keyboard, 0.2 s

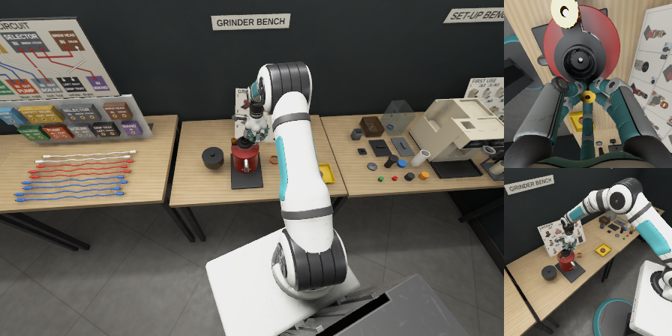R 20 787 731, 0 100 0, 88 0 48, 19, tips 0 -17 146, 16 -5 145, 11 13 146, -11 14 146, -17 -7 146. Base. Camera 1007, 0 82 58, 100 0 0

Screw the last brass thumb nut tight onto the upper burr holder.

> w1 e22 x15
